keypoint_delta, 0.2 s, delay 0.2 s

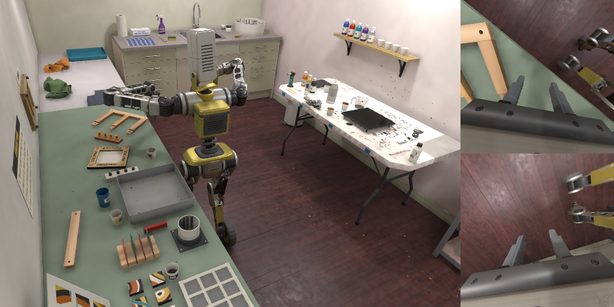R -181 990 2005, 0 100 0, 30 0 -95, 48. L -451 992 1838, 0 100 0, 80 0 -61, 52. Base. Camera 1097, 3 56 83, 100 -6 0

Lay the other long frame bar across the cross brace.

R500500500 L500500500 B384500501
